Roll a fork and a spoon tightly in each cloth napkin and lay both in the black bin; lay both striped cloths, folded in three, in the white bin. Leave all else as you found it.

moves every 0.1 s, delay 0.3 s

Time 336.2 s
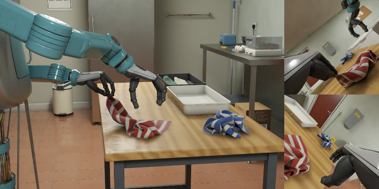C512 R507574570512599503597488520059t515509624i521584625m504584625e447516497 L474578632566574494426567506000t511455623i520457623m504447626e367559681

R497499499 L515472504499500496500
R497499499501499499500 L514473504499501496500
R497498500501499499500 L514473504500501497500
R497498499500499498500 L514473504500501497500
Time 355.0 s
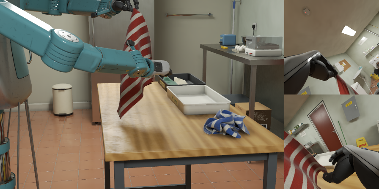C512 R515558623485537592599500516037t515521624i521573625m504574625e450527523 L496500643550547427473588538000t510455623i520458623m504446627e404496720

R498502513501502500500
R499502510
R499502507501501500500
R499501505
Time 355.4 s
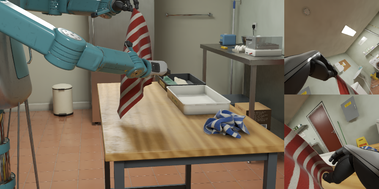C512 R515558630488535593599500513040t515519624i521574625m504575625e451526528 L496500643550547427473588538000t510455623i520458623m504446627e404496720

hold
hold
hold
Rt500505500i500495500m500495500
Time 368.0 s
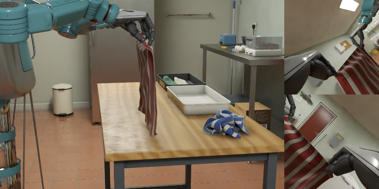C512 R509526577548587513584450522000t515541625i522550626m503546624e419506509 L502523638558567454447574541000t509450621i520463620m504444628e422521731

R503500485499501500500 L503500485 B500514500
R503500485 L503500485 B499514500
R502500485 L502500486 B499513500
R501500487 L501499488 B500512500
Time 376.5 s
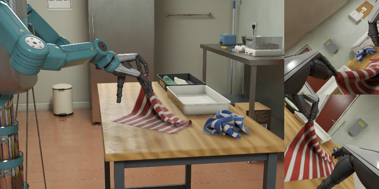C512 R493581618514599507596485523096t515489623i521605624m504606625e421534549 L506568666564577494424564507000t509449621i520462621m504444628e410546728

R482518522498506506500 L499500506500499500500e499499504
R484517520498505505500 L499501506500499500500e499501503
R487514518498504504500 L500501505500499500500
R489513517498504504500 L500501504500499500500
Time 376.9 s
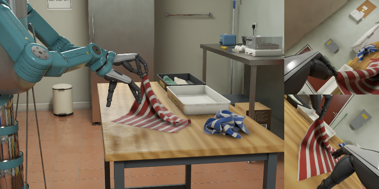C512 R484589628505600503599494515096t515489623i521605624m504606625e422541558 L505568669564577495423564506000t509449621i520462621m504444628e409546730

R492511514499503503500 L500500503
R493509511499503502500 L499500503
R495507508499502502500 L499500502
R497504506 L500501502
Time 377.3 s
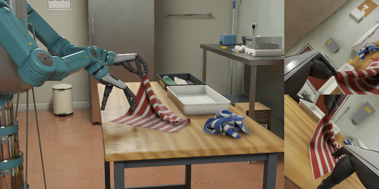C512 R480594635500600501600500509096t515489623i521605624m504606625e422545566 L505568671564577496424564505000t509449621i520462621m504444628e409546731

R499502503500501501500 L500500501500499500500
hold
R500500500500500500500
L500500500
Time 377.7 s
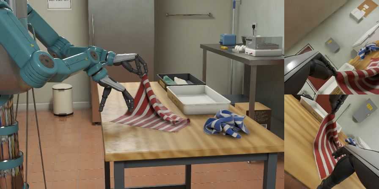C512 R478596638498600500600502507096t515489623i521605624m504606625e422547570 L505568672564577496423564504000t509449621i520462621m504444628e408546731

Rt500504501i500499500m500499500
R497502499500500498500t500510501i500494501m500494500e499499496
R492505498500499496500t500514501i500489501m500488500
R490508498501498494500t500512500i500487500m500488500
R489509498501498494500t500503500i500489500m500488500
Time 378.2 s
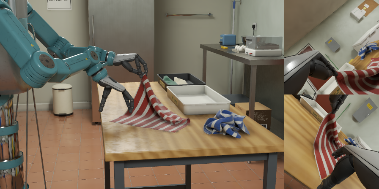C512 R478596638498600500600502507096t515491624i521604625m504605625e422546569 L505568671564577496423564504000t509449621i520462621m504444628e408546731

R490511498501499493500t500503500i500496500m500495500
R491511499501499493500t500501500m500501500
R492512499501499494500t500507500i500497500m500501500
R495512498500498494500t500502500i500498500m500497500
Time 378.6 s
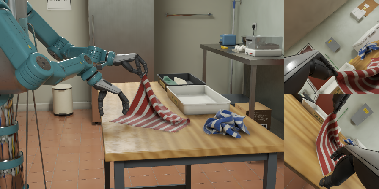C512 R474600637507600501599493509071t515503625i521589625m504590625e417549566 L505568671564577496423564504000t509449621i520462621m504444628e408546731

R497511499500498494500t500505500i500497500
R498510499501499495500t500498500i500501500m500498500
R499508500501500497500i500501500
R500506500500500498500
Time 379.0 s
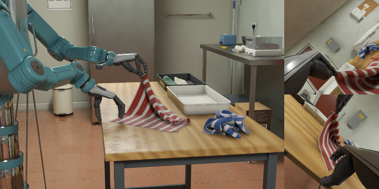C512 R472605636516599501598484511065t515508625i521587626m504589625e413551565 L505568671564577496423564504000t509449621i520462621m504444628e408546731

hold
hold
R498502499500500500500m500499500
R497502499500500499500t500504500i500496500m500495500
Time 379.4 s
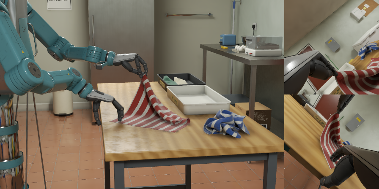C512 R471607636521598502597479511066t515506625i521587626m504588625e411552565 L505568671564577496423564504000t509449621i520462621m504444628e408546731

R496502499500499498500
R496502499501500498500i500496500
R496502499501500498500t500503500i500495500m500495500
R496502499500500498500t500504500m500495500
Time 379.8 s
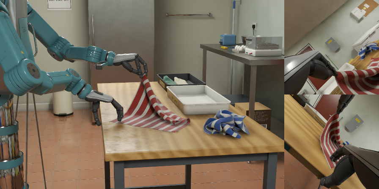C512 R471607636523597502597477511063t515508625i521586626m504587625e410552564 L505568672564577496423564504000t509449621i520462621m504444628e408546731

R496502500500500498500i500495500m500495500
R495502500501500497500t500504500i500495500m500495500
R495502500501500497500t500504500i500495500m500495500
R495502499500500497500t500504500i500495500m500495500
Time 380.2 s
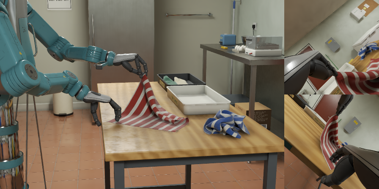C512 R470607636527596503596473511055t515512625i521581626m504583625e408553563 L505568671564577496423564504000t509449621i520462621m504444628e408546731

R496502499500500497500t500504500i500496500m500495500
R496502499500500496500t500504500i500495500m500495500
R496502499501500495500t500504500m500495500e497501498
R495502499501500495500t500505500i500495500m500495500
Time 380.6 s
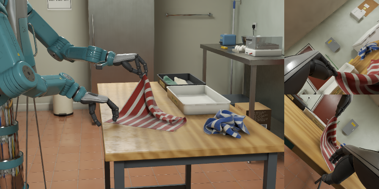C512 R468607636532595504594468511046t515516625i521576626m504578625e406554563 L505568671564577496423564504000t509449621i520462621m504444628e408546731

R496502498501500495500t500505500m500495500
R496502498501501494500t500505500i500495500m500495500
R495503498501501493500t500505500m500495500
R495502499501500493500t499505500i500495500m500494500
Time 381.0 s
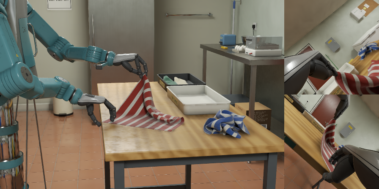C512 R467608636539592505591461511036t516521625i521572626m504574625e404554562 L505568671564577496423564504000t509449621i520462621m504444628e408546731

R495502499501500492500t499504500m500494500
R495503499501500491500t500505499i500495499m500498499
R494503499501500490500t501508498i500493498m500497499
R494502499501500489500t501508498i500493498m500496499
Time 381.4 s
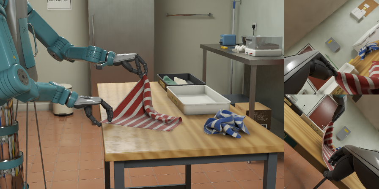C512 R466608635549587506587451510026t515526625i521567626m504569626e400556562 L505568672564577496423564504000t509449621i520462621m504444628e408546731

R495501499501500491500t500507498
R496501499501500493500t500502499m500499499
R496500500500500497500t500501500
R497499500500500501500t500501500m501500500
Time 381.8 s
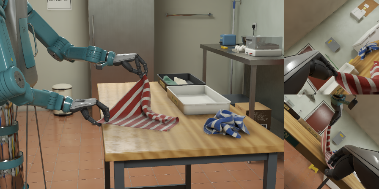C512 R464608635561579507578438510014t516534623i521562625m504565625e397557563 L505568671564577496423564504000t509449621i520462621m504444628e408546731

R499498499499501505500t500502500i500497500m500499500
R500497499499501507500t500503499i500497499
R500497500499500505500t500504499i500496499m500498500
Rt500505499i500496499m500497500
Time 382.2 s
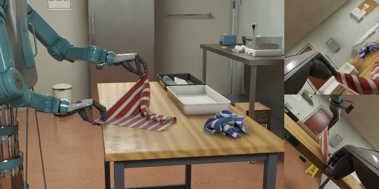C512 R462608635563577508577437509011t516536623i521560624m504564624e396557563 L505568672564577496423564504000t509449621i520462621m504444628e408546731

Rt500505499i500496499
Rt500505499i500495499m500497499
Rt500506498i499494498m500497499
Rt501507498i499493498m500497499
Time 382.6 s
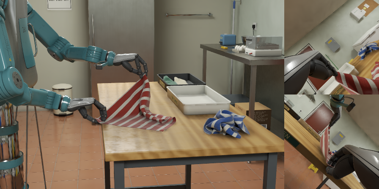C512 R462607635558581507580441510004t516540622i521557624m504562624e397557562 L505568671564577496423564504000t509449621i520462621m504444628e408546731

Rt501508498
Rt501508497i500492498m500498500
Rt501510496i500491497m500497500
Rt501511495i500489496
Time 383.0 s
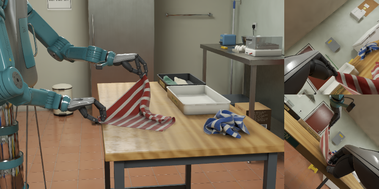C512 R462607635559581507580441510000t516542622i521556624m504558623e397557562 L505568672564577496423564504000t509449621i520462621m504444628e408546731

Rt501512495i499488496m500497499
Rt501513495
Rt501514494i499487495m500497499
Rt502515493i499486494
R500499499t502516493i498485494m501496499
R499494500t502517492 L500497500
R500488500t502518492i499484493 L499495500
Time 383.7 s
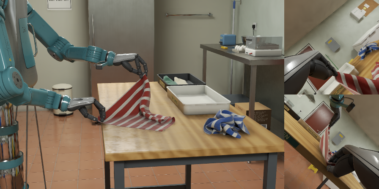C512 R462607635559581507580441510000t516544622i522555625m504554623e397557562 L505568671564577496423564504000t509449621i520462621m504444628e408546731

R500485500t503519492i500483493m500495498e504496495 L499494500
R502484499t503519491 L498493501
R506481499500499500500 L497490505
R510477499t504519491i501482492 L496488508
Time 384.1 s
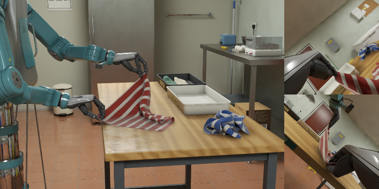C512 R462602635558581507580441510000t515545622i521554625m505555624e397556561 L505567671564577496423564504000t509449621i520462621m504444628e409546731

R513474499500498500500 L495487510500499500500
R513474499500498499500 L494487510
R513473499500498499500e513491492 L494486510500499501500
R514472498500498499500 L494485511500499501500
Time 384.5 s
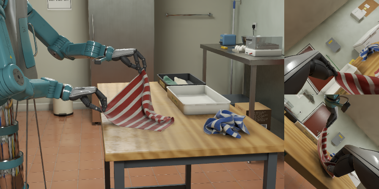C512 R466593634558581508580441511000t514545622i517554625m504554624e400554558 L503562674564577497423564504000t509449621i520462621m504444628e408545735

R514471498500498500500 L494485511e500493513
R514471498500498500500 L494485512500499500500e500493513
R515470499501498499500 L494484511500499500500e499493512
R515470498500498499500 L493484512500498501500
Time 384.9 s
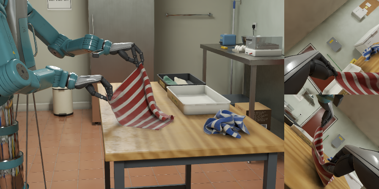C512 R471581633559581509579441513000t513545622i517554625m504554624e405550554 L501556679563577497423563503000t509449621i520462621m504444628e408543740

R515470498500498499500 L493484511
R515471499500498500500 L494485512
R515470499500498500500e516486495 L494485512500499500500
R514470498500498499500e516485495 L494485512
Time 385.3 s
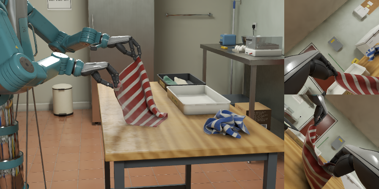C512 R478569633559580511578440516000t513545622i517554625m504554624e411545552 L498549684563578499422563501000t509449621i520462621m504444628e407540745

R514471498500498499500 L494485511500499500500
R514472498500498500500 L494485511500499501500
R513473499501498500500 L494485510500499501500
R513474499501498499500 L494487510
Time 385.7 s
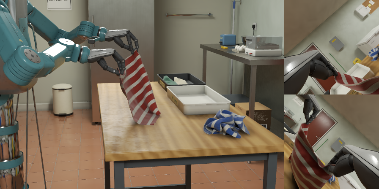C512 R484556632559580513578439518000t513545622i517554625m504554624e417540550 L495543689563578499422563500000t509449621i520462621m504444628e406537749

R512475499500498499500 L495487510501499500500
R512475499 L495487510500498500500
R511477498500498500500e512485498 L495488508
R510479499 L495490508
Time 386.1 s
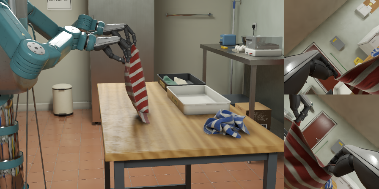C512 R489545632559579515577439520000t513545622i517554625m504554624e422535549 L493537693562578500422562500000t509449621i520462621m504444628e405535753

R510481499 L496490508
R509482499500499499500 L497491507501499501500e500492507
R508484499 L497492506e501492506
R507487498500499500500 L497493505500499500500
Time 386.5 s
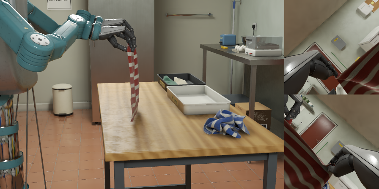C512 R494536631559579517576439521000t513545622i517554625m504554624e426529549 L491532697562578501422562498000t509449621i520462621m504444628e405533756

R506490498500499500500 L498495505
R505492498 L498496505
R503495498 L499497504
R502497498 L499498503
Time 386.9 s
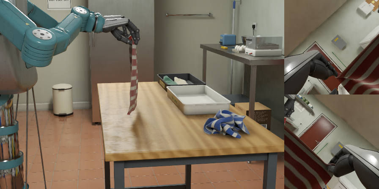C512 R496530631559579518576439523000t513545622i517554625m504554624e428526549 L490529699562579501421562498000t509449621i520461621m504444628e405530758

hold
hold
hold
R500500500
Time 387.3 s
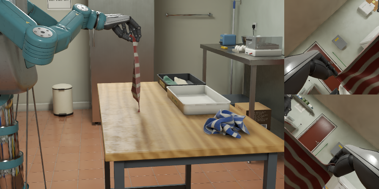C512 R497528631559579518575438523000t513545622i517554625m504554624e429525549 L489528700562579502421562498000t509449621i520461621m504444628e404530758

hold
hold
hold
hold
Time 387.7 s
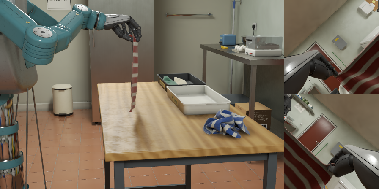C512 R497528631559579518575438523000t513545622i517554625m504554624e429525549 L489528700562579502421562498000t509449621i520461621m504444628e404530758

hold
hold
hold
hold
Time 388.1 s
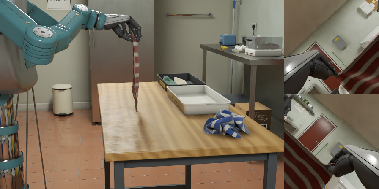C512 R497528631559579518575438523000t513545622i517554625m504554624e429525549 L489528700562579502421562498000t509449621i520461621m504444628e404530758

hold
hold
hold
hold
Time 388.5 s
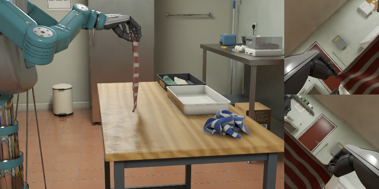C512 R497528631559579518575438523000t513545622i517554625m504554624e429525549 L489528700562579502421562498000t509449621i520461621m504444628e404530758

hold
hold
hold
hold
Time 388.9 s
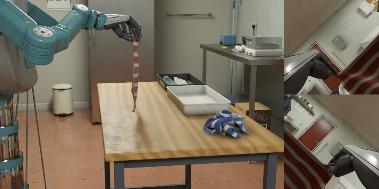C512 R497528631559579518575438523000t513545622i517554625m504554624e429525549 L489528700562579502421562498000t509449621i520461621m504444628e404530758

hold
hold
hold
hold
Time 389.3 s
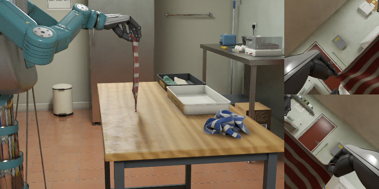C512 R497528631559579518575438523000t513545622i517554625m504554624e429525549 L489528700562579502421562498000t509449621i520461621m504444628e404530758

hold
hold
hold
hold
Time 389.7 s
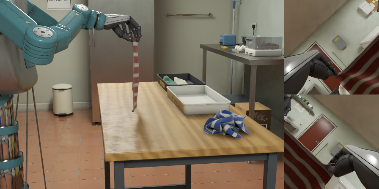C512 R497528631559579518575438523000t513545622i517554625m504554624e429525549 L489528700562579502421562498000t509449621i520461621m504444628e404530758

hold
hold
hold
hold
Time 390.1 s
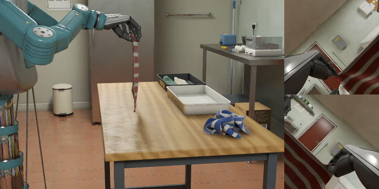C512 R497528631559579518575438523000t513545622i517554625m504554624e429525549 L489528700562579502421562498000t509449621i520461621m504444628e404530758

hold
hold
hold
hold
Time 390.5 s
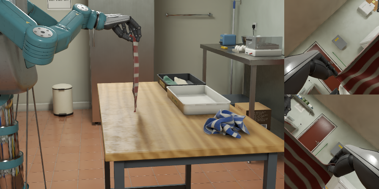C512 R497528631559579518575438523000t513545622i517554625m504554624e429525549 L489528700562579502421562498000t509449621i520461621m504444628e404530758

hold
R500493500 L500493501
R500487500 L500486501
R500483500 L500483500
R500484499 L500485500
R500490499 L500491500
L500496500
